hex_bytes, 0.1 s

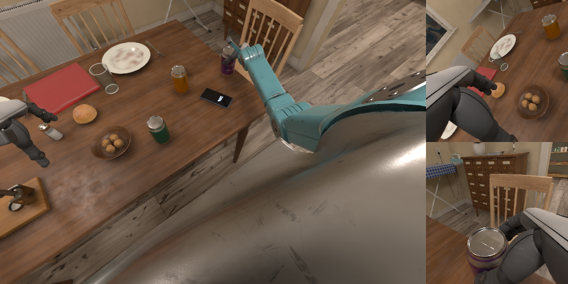R 77 523 700, -56 71 43, 62 1 79, 60, tips 15 8 125, 22 83 126, 4 82 125. L -370 348 194, 0 100 0, 29 0 -96, 96, tips 15 12 123, 21 -106 124, 4 -106 125. Camera 646, 0 88 47, 100 0 0

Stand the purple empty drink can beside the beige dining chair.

7C0803840800800800883800800800800800800800800800800800800800800800000800800800800800800800800800
